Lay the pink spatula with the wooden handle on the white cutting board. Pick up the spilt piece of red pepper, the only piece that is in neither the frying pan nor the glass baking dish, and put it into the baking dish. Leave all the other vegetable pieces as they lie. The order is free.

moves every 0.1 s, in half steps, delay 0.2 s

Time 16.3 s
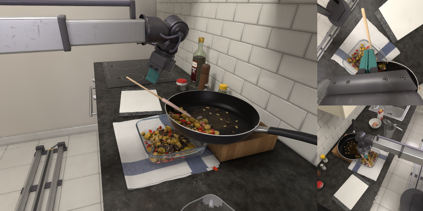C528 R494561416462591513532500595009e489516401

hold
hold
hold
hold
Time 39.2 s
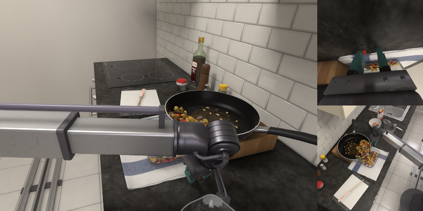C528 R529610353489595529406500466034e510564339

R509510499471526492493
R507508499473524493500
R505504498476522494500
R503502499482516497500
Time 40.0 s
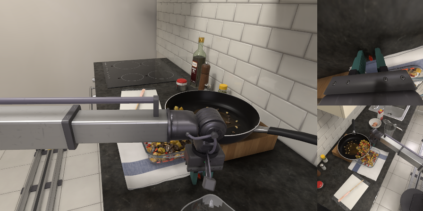C528 R532612352499600503400500492027e507564350

R500500500
hold
R500502500
R500504500
R500506500
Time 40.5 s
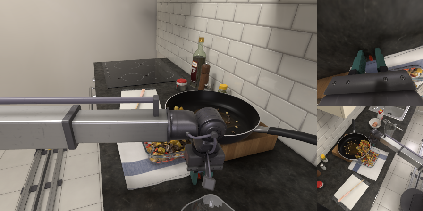C528 R532613352500600503400500492027e507564350

hold
hold
hold
R502500501
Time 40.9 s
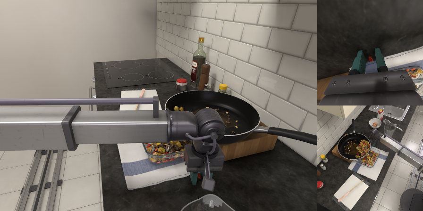C528 R532613352499600503400500492027e507565350

R502498501
hold
R500498500
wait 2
R500500500500500500497
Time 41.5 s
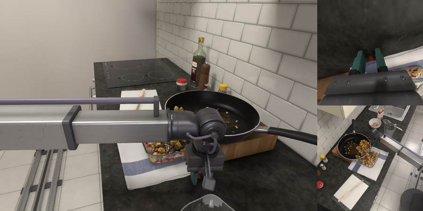C528 R532613352500600503400500492027e507564350

hold
hold
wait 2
R500500500500500500497
hold
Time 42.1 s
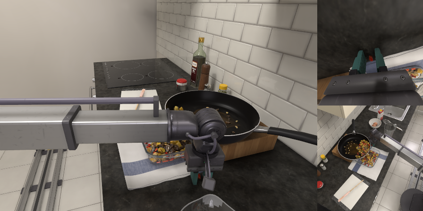C528 R532613352500600503400500492024e507564350

R500500500500500500497
hold
R500500500500500500497
hold
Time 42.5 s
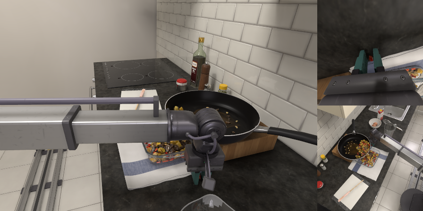C528 R532613352500600503400500492018e507564350

R500500500500500500497
hold
R500500500500500500497
hold
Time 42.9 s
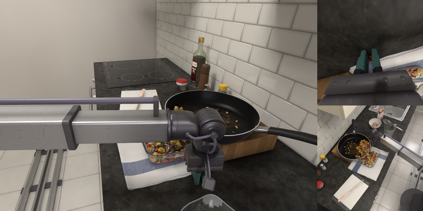C528 R532613352500600503400500492012e507564350

hold
hold
hold
R498500495504500502500
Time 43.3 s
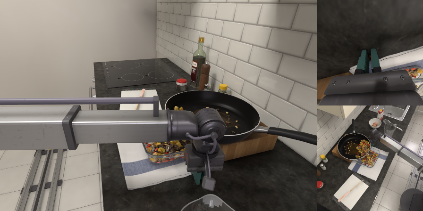C528 R532613352500600503400500492009e507564350

R498498488510500502500
R498498488510500502500
R499498491506500500500
hold
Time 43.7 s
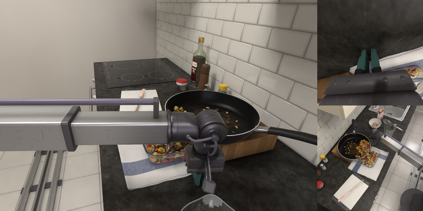C528 R532613351499600507400499492009e507564346

R499500497
hold
hold
hold
R500496500
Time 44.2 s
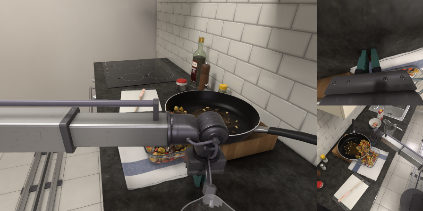C528 R531613350499600508400500492009e507564346

R500484500e501484498
R500466500e501468498
R500450500e501454498
R500438500e501450498
R500436500e501450498
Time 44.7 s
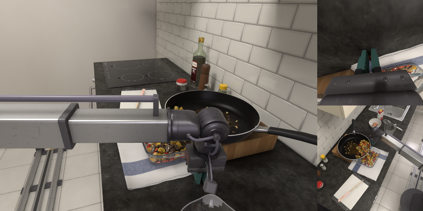C528 R531607350499600508400500492009e507559346

R500438500e501450498
R500440500500500500500e501450498
R500450500e500450500
R500468500
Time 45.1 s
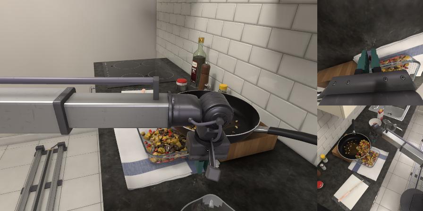C528 R531597350499600509400500492009e507549345

hold
hold
R475504509498500499500
R445502518496502498500
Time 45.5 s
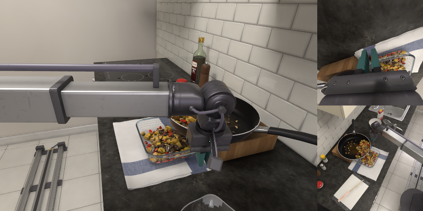C528 R531593350499600508400500492009e507545345

R413500533492504499500
R399500545492504499500
R395500560489504500500
R398500568489504500500
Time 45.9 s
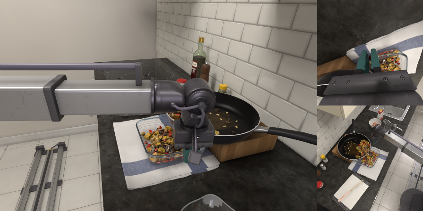C528 R518593356500600504400500493009e493545352

R406500580489504500500
R415500586491502501500
R427500593491502501500
R439498600491504501500
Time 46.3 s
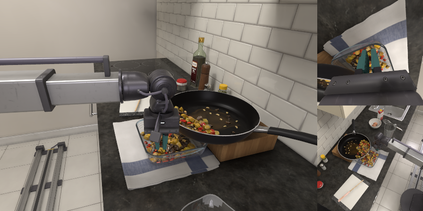C528 R499593370501600497400501496009e474545367

R454498606491504501500
R468498608491504501500
R486500602491504501500
R502500590493504501500
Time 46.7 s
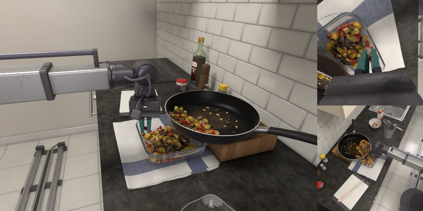C528 R489593390501600491400500498009e465545386

R509500567496502500500
R511498541497500501500
R505498519
R504500506500500500500
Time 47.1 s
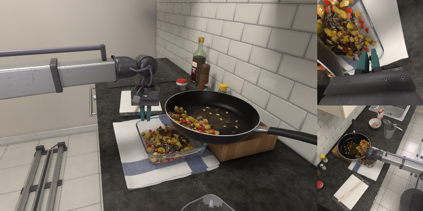C528 R490593404500599486400500500009e467545400

hold
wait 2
R498502499508500501500
R498502499517500501500
R499502497517500501500
